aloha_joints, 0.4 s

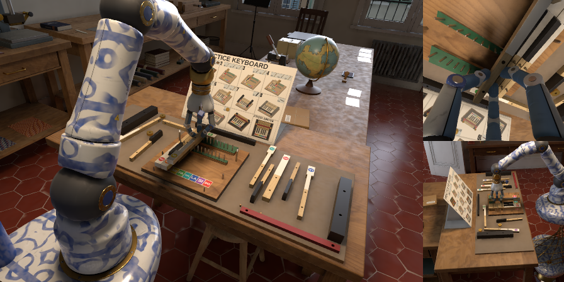R joints -7 27 -6 98 4 55 -91, 528 20 93, 0 0 -100, -1 100 0, 19, tips 0 -14 147, 17 10 147, -17 10 147. Torso joints 495. Base. Camera -172 -371 585, 75 37 -55, 47 -88 5
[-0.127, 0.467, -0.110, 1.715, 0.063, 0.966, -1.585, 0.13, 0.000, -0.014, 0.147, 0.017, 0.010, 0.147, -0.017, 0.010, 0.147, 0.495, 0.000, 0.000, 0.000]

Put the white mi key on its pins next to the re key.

[-0.138, 0.497, -0.113, 1.711, 0.053, 0.954, -1.562, 0.03, 0.000, 0.001, 0.140, 0.013, 0.000, 0.144, -0.012, 0.000, 0.143, 0.495, 0.000, 0.000, 0.000]
